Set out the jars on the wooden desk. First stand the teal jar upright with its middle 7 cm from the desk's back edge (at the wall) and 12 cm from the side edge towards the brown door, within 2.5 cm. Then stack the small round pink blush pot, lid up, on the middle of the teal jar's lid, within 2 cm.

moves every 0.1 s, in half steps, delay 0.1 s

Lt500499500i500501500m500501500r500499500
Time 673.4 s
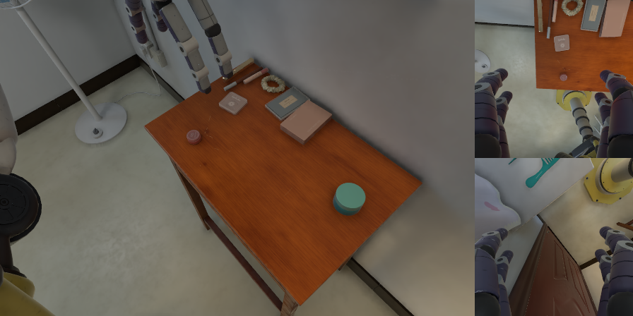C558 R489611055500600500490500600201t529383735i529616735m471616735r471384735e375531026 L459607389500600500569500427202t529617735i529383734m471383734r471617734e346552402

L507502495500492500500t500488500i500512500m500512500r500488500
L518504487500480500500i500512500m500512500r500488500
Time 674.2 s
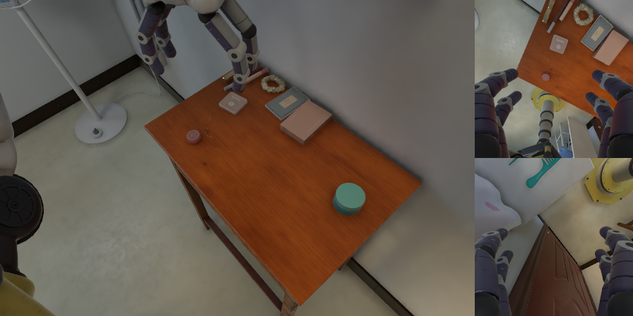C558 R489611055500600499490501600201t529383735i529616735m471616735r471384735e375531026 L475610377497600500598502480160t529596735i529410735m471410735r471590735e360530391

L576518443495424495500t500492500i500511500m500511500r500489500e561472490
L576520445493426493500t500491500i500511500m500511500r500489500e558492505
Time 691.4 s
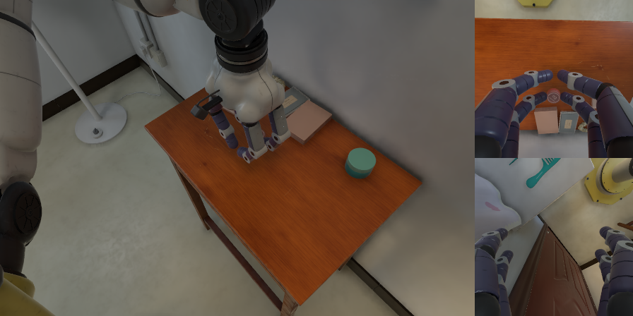C558 R489611055500600499490501600201t529383735i529616735m471616735r471384735e375531026 L498644353497600500434498576008t530519731i529485729m471472734r471528734e395544405

L607486472e588454457
L611486472e590464457
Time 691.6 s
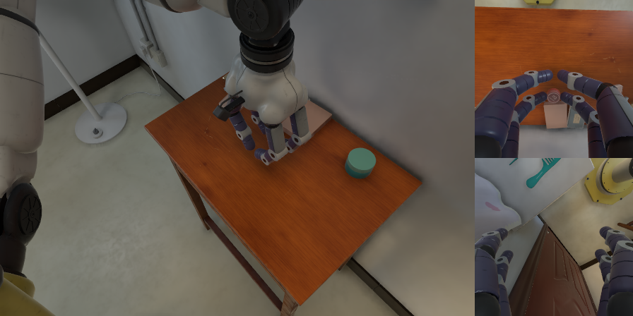C558 R489611055500600499490501600201t529383735i529616735m471616735r471384735e375531026 L509642350497600500434498576008t530519731i529485729m471472734r471528734e406538399

L613488473e590470455
L613488472e590474453
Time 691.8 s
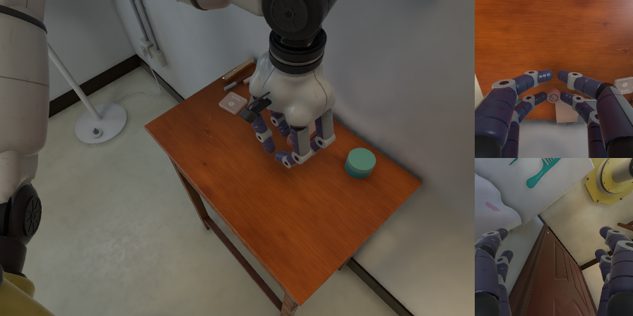C558 R489611055500600499490501600201t529383735i529616735m471616735r471384735e375531026 L520641348497600500434498576008t530519731i529485729m471472734r471528734e416534394

L611492472e588484455
L605496475e584502466
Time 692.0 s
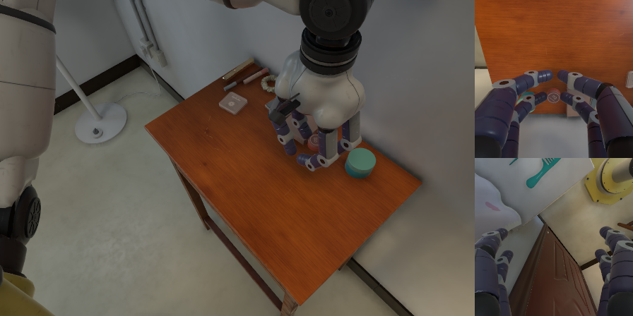C558 R489611055500600499490501600201t529383735i529616735m471616735r471384735e375530026 L532640345497600500434498576008t530519731i529485729m471472734r471528734e427532388

L595502476e574510470
L586508480e564508469
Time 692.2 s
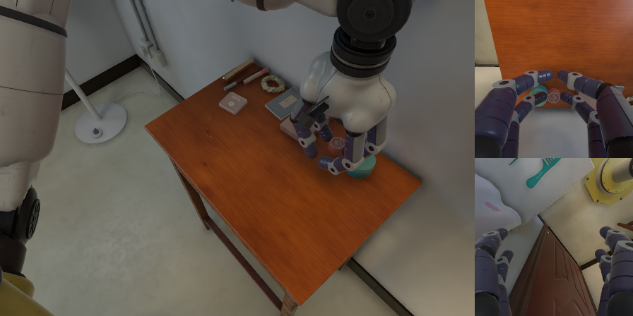C558 R489611055500600499490501600201t529383735i529616735m471616735r471384735e375531026 L542640342497600500434498576008t530519731i529485729m471472734r471528734e436533384

L566516483e549506476
L541526489
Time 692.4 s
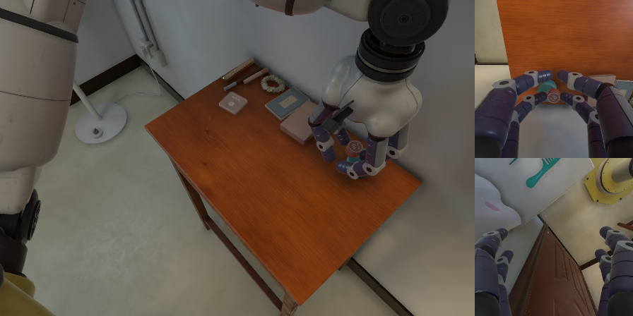C558 R489611055500600499490500600201t529383735i529616735m471616735r471384735e375531026 L549642340497600500434498575008t530519731i529485729m471472734r471528734e443534381

L520530497
L506522501
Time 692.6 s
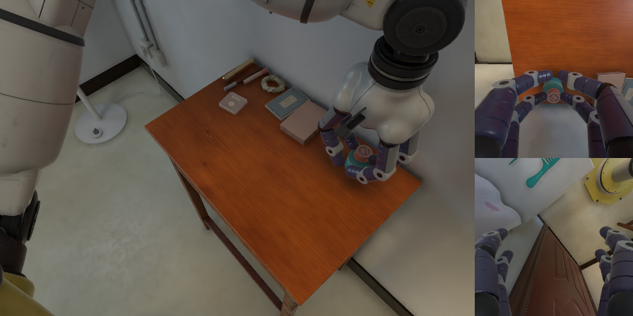C558 R489611055500600500490500600201t529383735i529616735m471616735r471384735e375531026 L551645340498600500434499575008t530519731i529485729m471472734r471528734e446535380

L500512500
L500504500
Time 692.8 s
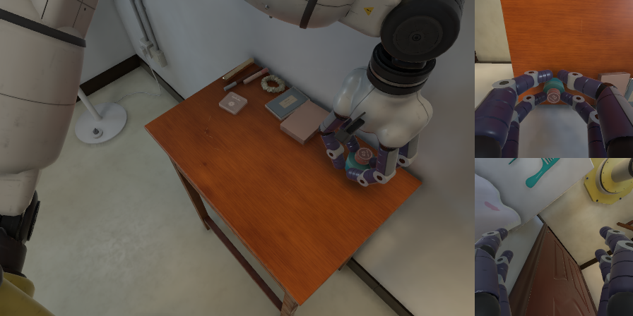C558 R489611055500600500490500600201t529383735i529616735m471616735r471384735e375531026 L552646340499600500434499575008t530519731i529485729m471472733r471528734e445535380

hold
hold
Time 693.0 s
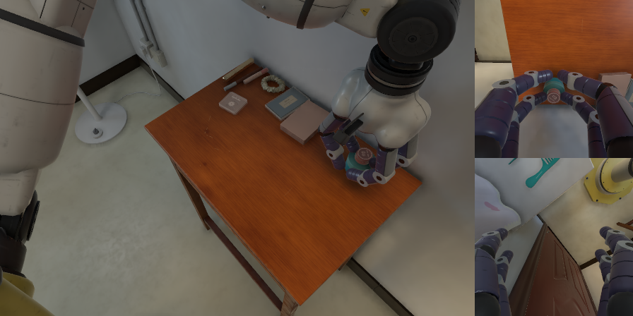C558 R489611055500600500490500600201t529383735i529616735m471616735r471384735e375531026 L552647340500600500434500575008t530519731i529485729m471472733r471528734e445535381

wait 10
L500500500
L500498500t500501500i500499500
Lt500505501i500494501m500508497r500492497
Lt500514503i500483504m500497500r500503500
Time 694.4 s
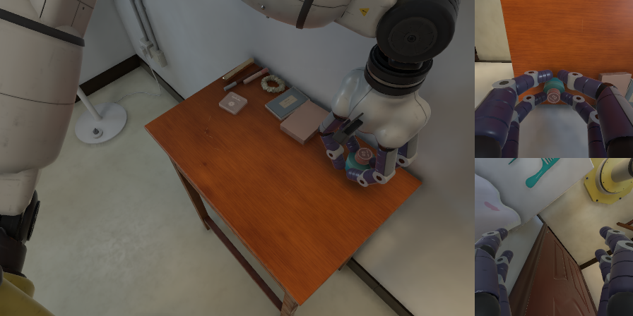C558 R489611055500600500490500600201t529383735i529616735m471616735r471384735e375531026 L552646340500600500434500575009t530520731i529485730m471472734r471528734e445535381

Lt500518504i500477505m500489501r500511501
Lt500514502m500488501r500512501
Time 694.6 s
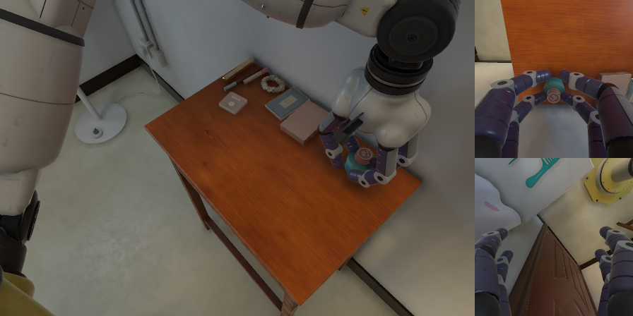C558 R489611055500600500490500600201t529383735i529616735m471616735r471384735e375531026 L552646340500600500434500575029t530529733i529474732m471470734r471530734e445535381

Lt500507501
Li500496500m500497500r500503500
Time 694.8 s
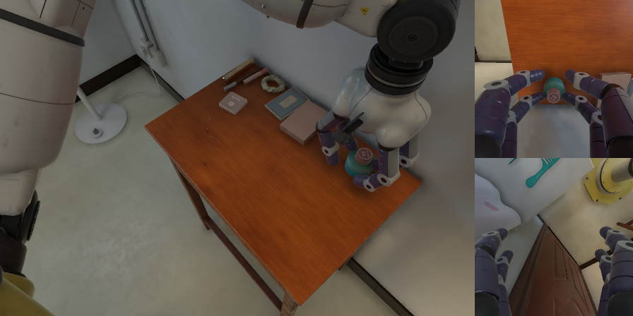C558 R489611055500600500490500600201t529383735i529616735m471616735r471384735e375531026 L552646340500600500434500575050t530538734i529463734m471461734r471539734e445535381

hold
L500498500i500499500
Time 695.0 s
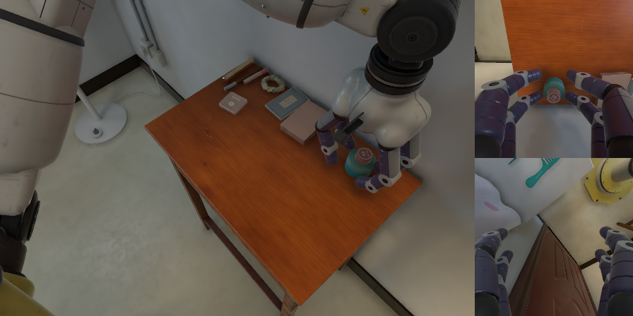C558 R489611055500600500490500600201t529383735i529616735m471616735r471384735e375531026 L552646340500600500434500575053t530539735i529460734m471460734r471540734e445535381

L500488500
L498474500t500506500i500494500m500494500r500506500
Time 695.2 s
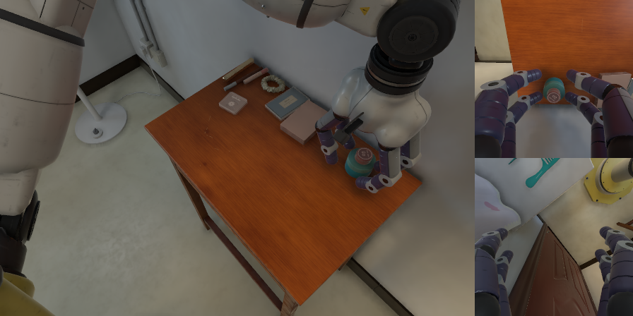C558 R489611055500600500490500600201t529383735i529616735m471616735r471384735e375531026 L552646340500600500434500575054t530539735i529460734m471460734r471540734e444535381

L495456497t500518500i500482500m500483500r500517500
L488446490t500517500m500483500r500516500e483484497
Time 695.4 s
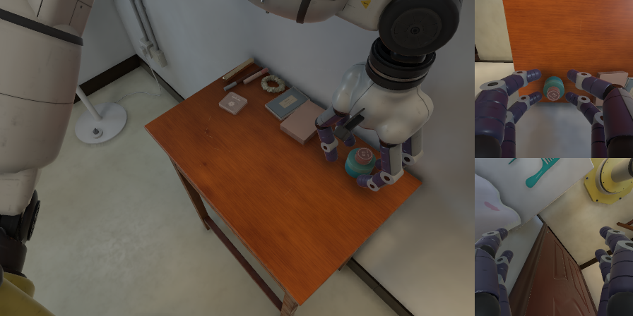C558 R489611055500600500490500600201t529383735i529616735m471616735r471384735e375531026 L551641339500600500434500576069t530547735i529453735m471453734r471547735e443533380

L471444472m500489500r500511500e473480496
L453450459e465474496
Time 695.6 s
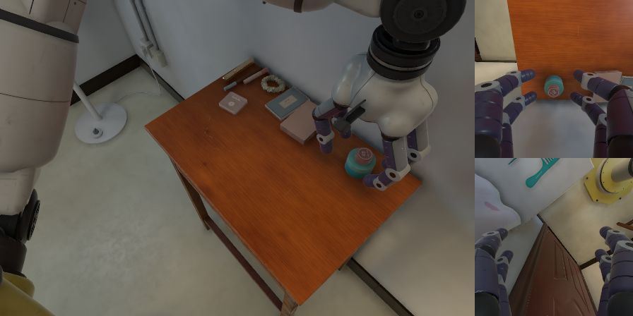C558 R489611055500600500490500600201t529383735i529616735m471616735r471384735e375531026 L549635337500600500434501575088t530557735i529443734m471443734r471556735e440531380

L439458449e461472494
L436462445e461472496
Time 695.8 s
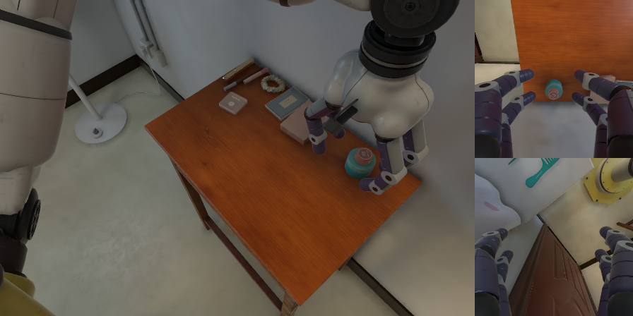C558 R489611055500600500490500600201t529383735i529616735m471616735r471384735e375531026 L543631332501600500434501575089t530558735i529443734m471443734r471557735e436528380

L444474452e469478497
L453478459e477484496
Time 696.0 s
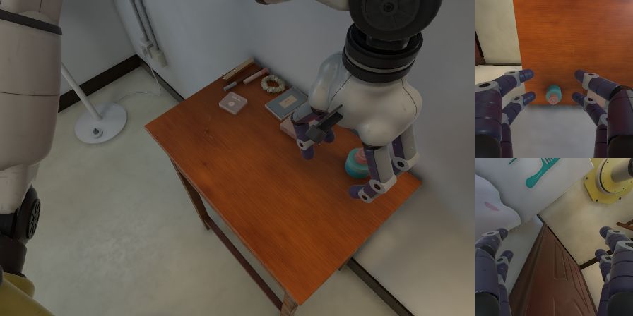C558 R489611055500600500490500600201t529383735i529616735m471616735r471384735e375531026 L537628327502600501434501575089t530558735i529443734m471443734r471557735e432525379

L463484470e485490496
L474488478e489494498
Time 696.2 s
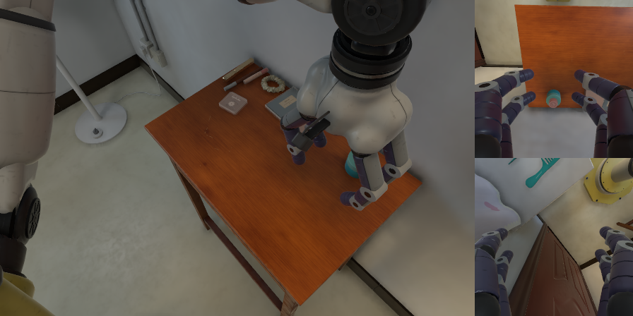C558 R489611055500600500490500600201t529383735i529616735m471616735r471384735e375531026 L532626323501600501434500575089t530558735i529443734m471443734r471557735e429524379

L488494488e498498500
hold
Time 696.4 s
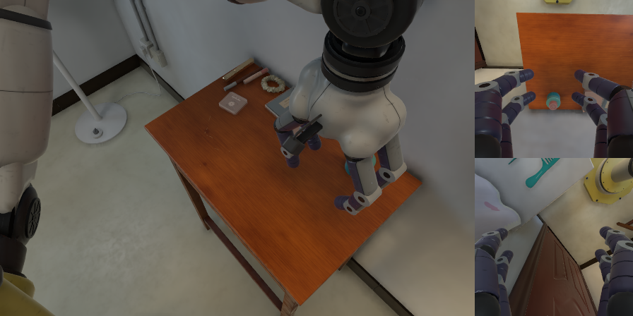C558 R489611055500600500490500600201t529383735i529616735m471616735r471384735e375531026 L531625322501600500434500575089t530558735i529443734m471443734r471557735e428523378

hold
hold
